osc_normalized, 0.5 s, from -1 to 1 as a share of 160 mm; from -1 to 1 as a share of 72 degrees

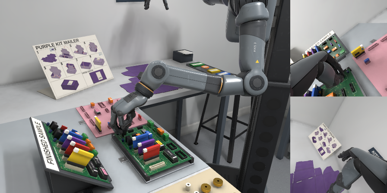R 508 -196 1239, 0 0 -100, 100 0 0, 96, tips 17 -13 122, 29 106 123, 6 107 125, -18 107 121. L 432 561 909, 8 3 -100, -68 -73 -8, 7, tips 16 -34 123, 24 -58 125, 6 -58 124, -14 -43 56. Base. Camera 159 1225 1342, 26 -88 -41, -96 -28 0

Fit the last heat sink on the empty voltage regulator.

[0.000, 0.000, 0.000, 0.000, 0.000, 0.000, -1.00, 0.000, 0.000, 0.000, 0.000, 0.000, 0.000, 0.000, 0.000, 0.000, 0.000, 0.000, 0.000, 0.002, 0.001, -0.026, 0.000, 0.000, 0.000, 1.00, 0.000, 0.000, 0.000, 0.000, 0.000, 0.000, 0.000, 0.000, 0.000, 0.000, 0.000, 0.000, 0.000, 0.000, 0.000]
